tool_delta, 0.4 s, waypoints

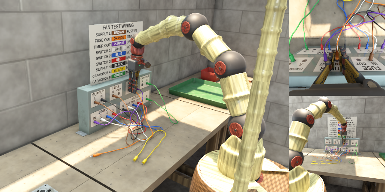R -39 498 1456, -6 100 5, -58 1 -82, 10. Base. Camera 681, 1 35 94, 100 -4 0

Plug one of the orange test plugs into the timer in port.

R488500497500498499490 B500500500
